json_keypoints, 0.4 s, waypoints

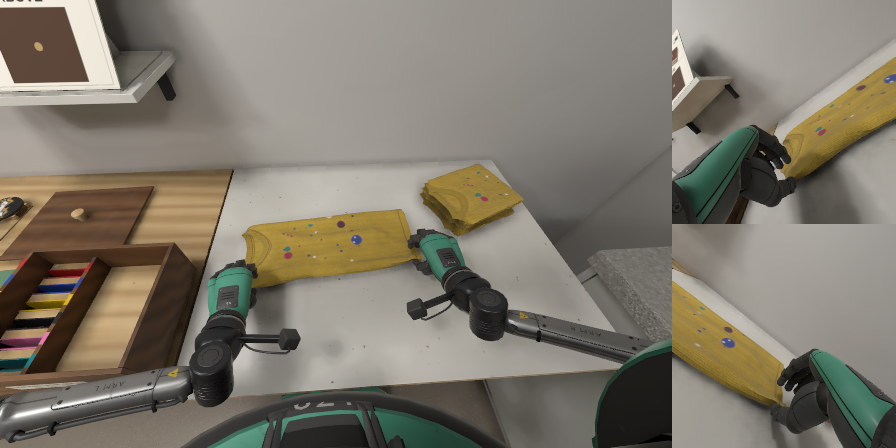R 405 -223 865, 50 4 -86, 86 7 50, 26, tips 15 26 124, 21 67 125, 4 67 125, -12 67 122, -28 69 110. L 359 150 867, 49 4 -87, -87 -8 -49, 18, tips 15 -30 124, 21 -64 125, 4 -64 125, -13 -64 121, -27 -66 109. Base. Head -5 48. Camera 101 -7 1372, 63 -6 -78, -9 -100 0
{"right": {"points": [345.4, -228.0, 969.2, 385.7, -224.4, 854.0, 425.0, -221.3, 876.9], "thumb": [14.6, 26.4, 124.4], "index": [21.0, 67.0, 125.4], "middle": [4.1, 67.1, 125.4], "ring": [-12.3, 67.4, 121.7], "little": [-27.9, 69.4, 109.5]}, "left": {"points": [301.0, 145.1, 971.7, 342.7, 147.9, 857.6, 376.1, 151.1, 876.3], "thumb": [14.7, -30.3, 124.3], "index": [20.7, -63.7, 125.0], "middle": [3.8, -63.8, 125.0], "ring": [-12.6, -64.3, 121.3], "little": [-27.4, -66.4, 109.0]}, "base": [0.0, 0.0, 0.000], "head": [-0.086, 0.836]}

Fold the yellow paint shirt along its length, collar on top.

{"right": {"points": [328.9, -229.7, 985.0, 364.5, -226.5, 867.0, 413.3, -222.7, 895.4], "thumb": [14.6, 21.6, 124.4], "index": [21.0, 71.9, 125.5], "middle": [4.0, 71.1, 125.5], "ring": [-12.4, 72.4, 121.7], "little": [-28.0, 73.7, 109.6]}, "left": {"points": [284.7, 143.5, 987.2, 320.9, 145.9, 870.1, 365.0, 150.1, 894.8], "thumb": [14.7, -24.5, 124.4], "index": [20.8, -69.2, 125.4], "middle": [3.7, -68.4, 125.1], "ring": [-12.7, -69.8, 121.3], "little": [-27.6, -71.7, 109.0]}}
